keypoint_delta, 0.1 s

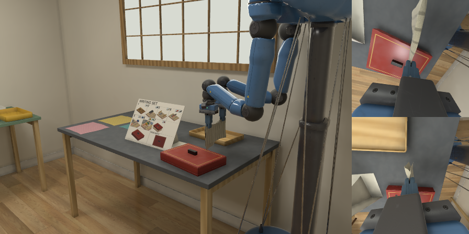R 272 455 1733, 0 100 0, 83 0 -56, 2. L 174 455 1587, 0 100 0, 83 0 -56, 2. Base. Camera 654, 0 25 97, 100 2 0

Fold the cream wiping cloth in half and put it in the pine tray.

R500500500497500503504500498 L500500500504500498496500503 B500500500
